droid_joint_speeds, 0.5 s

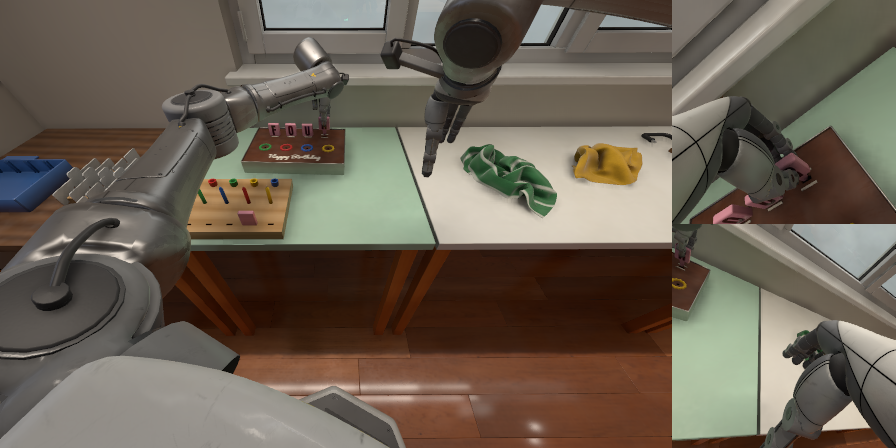R joints 106 37 -68 98 -105 93 -97, 560 54 247, 0 0 -100, 100 0 0, 104, tips 9 -10 133, 25 112 135, 7 113 135, -11 113 131. L joints 74 52 -65 60 59 -65 52, 861 435 98, -1 0 -100, -92 -40 1, 7, tips 16 -38 134, 25 -61 135, 6 -61 135, -11 -47 60. Torso joints 570. Base. Camera 128 36 487, 60 29 -74, 43 -90 0

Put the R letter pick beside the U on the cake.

[0.00, 0.00, 0.00, 0.00, 0.00, 0.00, 0.00, 0.00, 0.000, 0.000, 0.000, 0.000, 0.000, 0.000, 0.000, 0.000, 0.000, 0.000, 0.000, 0.000, -0.03, -0.01, 0.00, 0.00, -0.03, 0.02, 0.04, 1.00, -0.002, 0.001, 0.000, 0.000, 0.000, 0.000, 0.000, 0.000, 0.000, 0.000, 0.000, 0.000, 0.000, 0.000, 0.000, 0.000]
